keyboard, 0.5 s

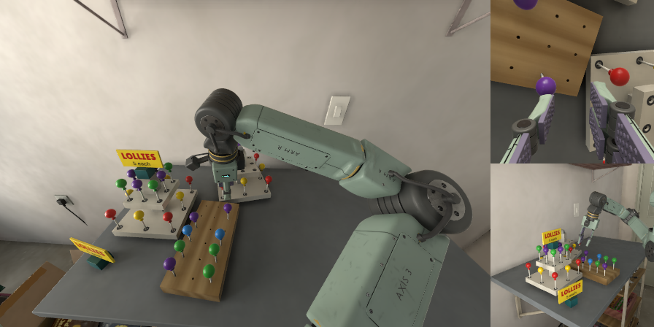R -54 318 360, -4 95 30, -16 -30 94, 34. Base. Camera 471, 0 54 84, 100 0 0

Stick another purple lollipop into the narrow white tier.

> d2 f23 s19 q1
